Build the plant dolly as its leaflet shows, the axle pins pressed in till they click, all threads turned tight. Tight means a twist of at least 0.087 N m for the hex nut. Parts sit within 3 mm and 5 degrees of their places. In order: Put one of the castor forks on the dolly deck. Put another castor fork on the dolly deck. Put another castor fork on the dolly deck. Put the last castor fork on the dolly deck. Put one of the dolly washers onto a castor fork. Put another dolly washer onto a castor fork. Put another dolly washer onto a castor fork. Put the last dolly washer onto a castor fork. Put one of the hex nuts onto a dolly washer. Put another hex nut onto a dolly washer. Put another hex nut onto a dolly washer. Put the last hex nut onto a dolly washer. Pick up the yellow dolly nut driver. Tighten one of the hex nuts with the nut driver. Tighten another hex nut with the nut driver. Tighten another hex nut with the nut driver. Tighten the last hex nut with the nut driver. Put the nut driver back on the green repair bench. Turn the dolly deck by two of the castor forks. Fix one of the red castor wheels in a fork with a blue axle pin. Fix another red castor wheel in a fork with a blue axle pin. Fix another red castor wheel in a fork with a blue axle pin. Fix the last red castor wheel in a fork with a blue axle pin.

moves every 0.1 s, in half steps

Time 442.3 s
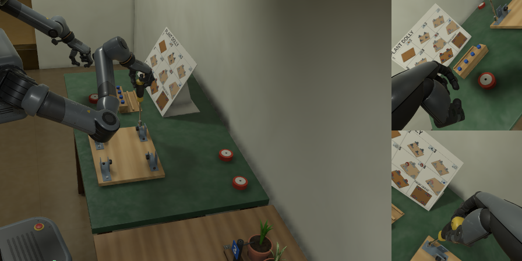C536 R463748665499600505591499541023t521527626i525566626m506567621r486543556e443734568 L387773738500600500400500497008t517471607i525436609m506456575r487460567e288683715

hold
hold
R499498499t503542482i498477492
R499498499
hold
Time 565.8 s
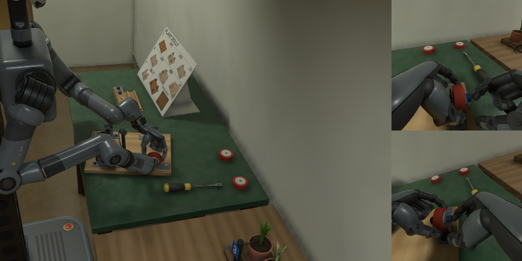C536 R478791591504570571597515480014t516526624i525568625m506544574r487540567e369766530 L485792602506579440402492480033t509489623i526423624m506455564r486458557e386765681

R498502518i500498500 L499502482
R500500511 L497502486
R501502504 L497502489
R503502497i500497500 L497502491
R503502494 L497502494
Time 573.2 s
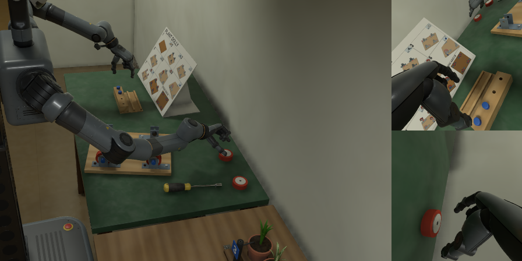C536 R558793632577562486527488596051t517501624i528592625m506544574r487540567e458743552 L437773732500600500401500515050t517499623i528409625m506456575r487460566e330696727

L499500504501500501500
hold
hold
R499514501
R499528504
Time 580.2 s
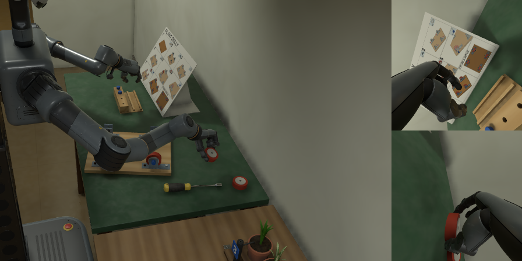C536 R538785604537591485554491584033t516513624i527580625m506545563r486543556e456724519 L446775721497587549405512472018t517478623i526430625m506456575r487460566e339736722

R437472408524524541500e458434418 L428554526542464503500t500499500i500502500m500500501r500500501
R440474408525524540500e451426422 L446554519534472506500t500497500m500500501r500500501
R443478405528524540500e448416430 L465542512524480504500t500490498i499507498m500500499r500500499
R443476405531524537500 L480524508514488503500t499500501i500498501m500500499r500500499
R440476405532524536500 Lt500494499i499505499m500500499
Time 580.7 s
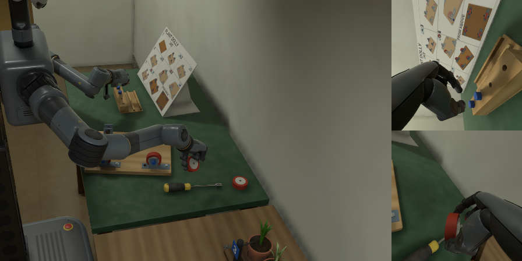C536 R520779580501600505573496568033t516513624i527580625m506545563r486543556e442703499 L433786726481571568413520455006t517470622i525439623m506456574r487460566e338744717

R443476413531522531500 Lt500505502i501494502m500500501r500500501
R451480422528520526500t509544486 Lt500504501
R461484435524516521500
R472488452517512517500 Li500498500
R483490469511508511500
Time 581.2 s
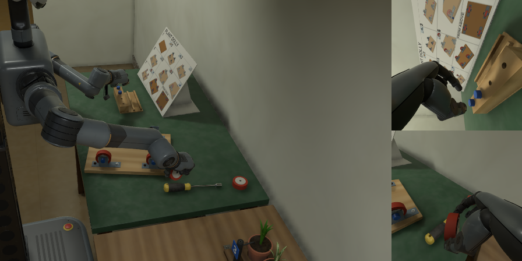C536 R506774561482594529584499554033t517513624i527580625m506545563r486543556e429684494 L433786726481571568413520455014t517475624i525433625m506456575r487460567e338744717

R492494486
hold
hold
hold
L504520496
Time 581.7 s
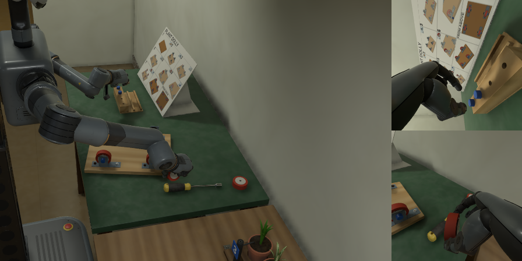C536 R505774560481593532585500552033t517513624i527580625m506545563r486543556e429682494 L433786726481571568413520455014t517475624i525432625m506456575r487460567e338744717

L507538493e511512492
L506540494
L501536499
R500500500 L500522500
hold
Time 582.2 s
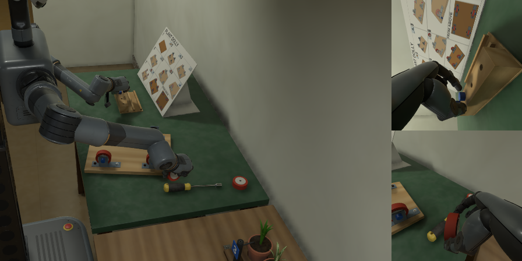C536 R505774560481593532585500552033t517513624i527580625m506545563r486543556e429682494 L434795725481570568413520455014t517475624i525432625m506456575r487460567e339747715

hold
L500500503t500496500i500503500
L501500504t500494500i499505500
Lt500494500
Lt500495500i499505500
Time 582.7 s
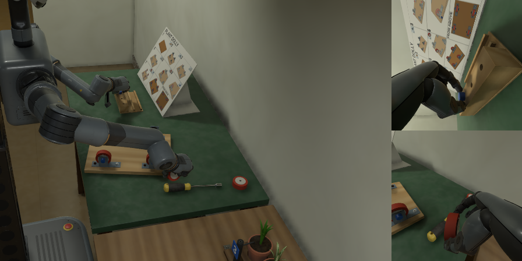C536 R505773560481593532585500552033t517513624i527580625m506545563r486543556e429682494 L434795726481571568413520455008t517471624i525437625m506456575r487460567e339747715

Lt500500499i499505500
Li499505500
Lt501494499i500504499
Lt501487497i499509496m500500497r500500498
L499500501t502481495i499515493r500500497
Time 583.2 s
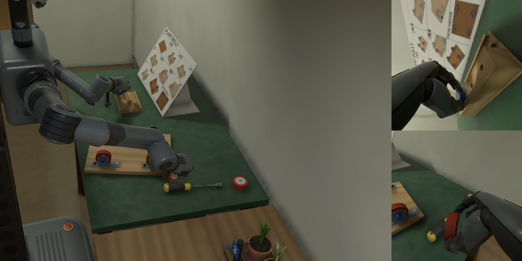C536 R505774560481593532585500552033t517513624i527580625m506545563r486543556e429682494 L434795726481571568413520455004t516468623i525440625m506456574r487460566e340747715

Li499516493m500500497r500500497
Lm500500497r500500497
Lm500500497r500500497
Lm500500497r500500497
Lm500500497r500500497
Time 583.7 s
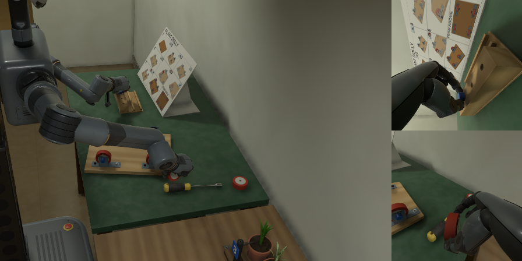C536 R505774560481593532585500552033t517513624i527580625m506545563r486543556e429682494 L434795726481571568413520455003t515467623i525441624m506456568r487460561e339747715

hold
Lt504483495m500500497r500499497
L500492500
L500476500
L499460499m500499498r500499499
L499450499
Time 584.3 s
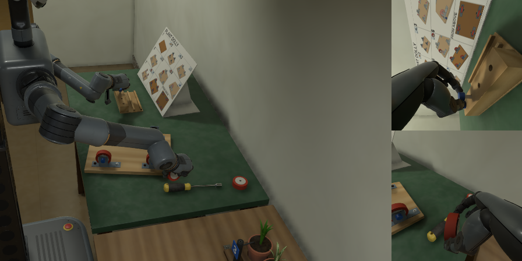C536 R505774560481593532585500552033t517513624i527580625m506545563r486543556e429682494 L434790726481571568413520455002t515467623i525441624m506456565r487458557e339745716

L500450500
L500456500e503486511
L500466500e503488509
L500482500e504494504
Lt506484495r500499500
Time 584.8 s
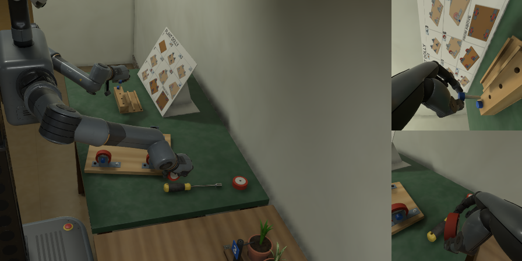C536 R505773560481593532585500552033t517513624i527580625m506545563r486543556e429682494 L434780726481571568413520455003t515467623i525441624m506455563r487458557e339742718

L500500500
hold
R499500507501502501500 L506500494496500499500
R493500524501506501500 L517498480484502496500
R488500542503510503500 L531496466470504493500
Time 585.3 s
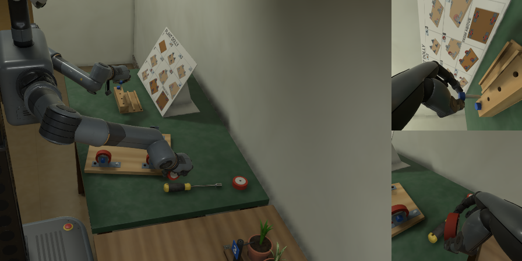C536 R505774562481593533586500551033t517513624i527580625m506545563r486543556e429683494 L436780724482574565413519454003t516467623i525441624m506455563r486457557e340743718

R484500558504512504500 L541496456459506487500
R481500566506514503500 L548496452455506486500
R477500573506516503500t506544486 L553496448451506487500
R475500578507516504500 L556496445448508487500e523520486
R477500582507518504500e513562496 L557496444445508484500e523520486
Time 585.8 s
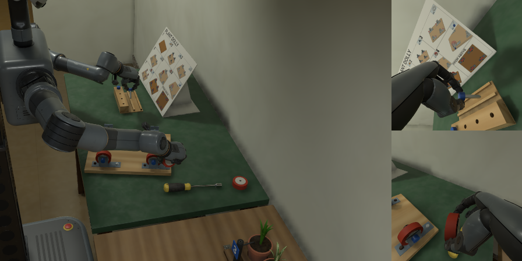C536 R500774578481591538591502541033t516513624i527580625m506545563r486543556e431689493 L448780711493594532412510453003t516467623i525441624m506455563r486457557e345749714

R475500592508520506500 L564500437439508484500e526526480
R472500600510524504500 L571504430431510484500
R472498606510524504500 L574516430428510484500
R471500607510524504500 L571534433427510485500
R470500609511524503500 L566548438431510487500
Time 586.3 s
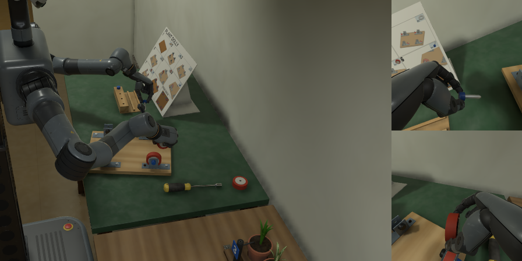C536 R493774605486586548597504522033t515513624i527580625m506545563r486543556e437718498 L466782690507596472409495459003t516467623i525441624m506455563r486457557e354758707

R467504609511524503500 L557556447435508488500
R467510609510524504500e525610585 L544548459449504491500
R468514607510522504500t509544486e522596596 L530534473468502493500
R470516600510520501500e512584595 L514518486484502496500
R471516590508520500500e504568592 Lt505483494i499515494
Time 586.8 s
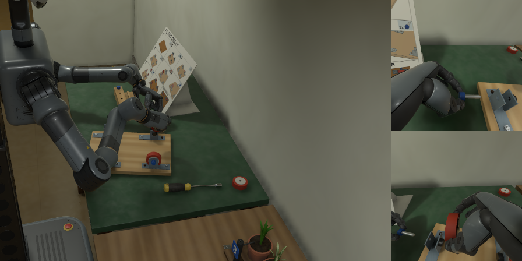C536 R485776637496581559600506499033t516513624i527580625m506545563r486543556e443746521 L479793677511572431406485470003t516467623i525441624m506455563r486457557e360763700

R477510568507514501500 L499500499499500499500
R486506545504510501500
R494504523
L500500500
R499500499
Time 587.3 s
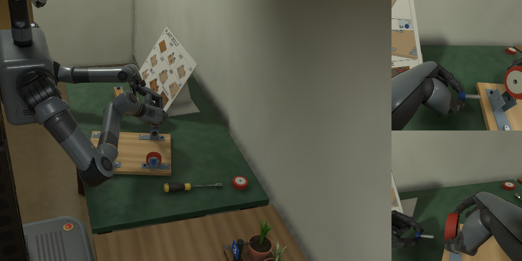C536 R481778648500579562599507490033t516513624i527580625m506545563r486543556e443753533 L479793677511571431406485470003t516467623i525440624m506455563r486457557e360762700

hold
hold
hold
R499514499501496501500 L501504490499502501500
R497526500501494501500 L504508479i499514495
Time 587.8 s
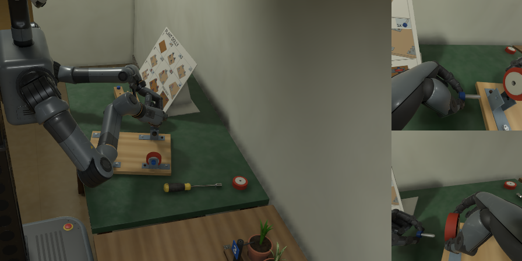C536 R481780648499578562599508492033t516513624i527580625m506545563r486543556e442753532 L479794676510571430406485471003t516467623i525440624m506455563r486457557e360762700

R499528499 L506508475499504499500
R499524499t509544486 L504504479i499515494
R499514499 L502502487
L499500496499500501500
R500500500
